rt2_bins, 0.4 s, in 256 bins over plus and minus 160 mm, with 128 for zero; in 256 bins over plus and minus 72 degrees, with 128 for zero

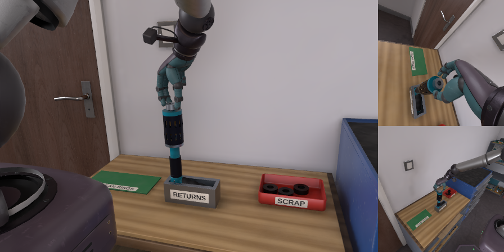R 598 10 294, 0 -1 -100, 63 77 -1, 42, tips 15 18 124, 24 75 125, 6 75 125, -10 41 66, -21 39 60. Base. Camera -117 -279 466, 90 31 -30, 31 -95 -5

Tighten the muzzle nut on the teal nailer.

0 128 129 127 128 128 213 143 128 128 128 128 128 128 128 128 128 128 128 128 128 128 128 128 128 128
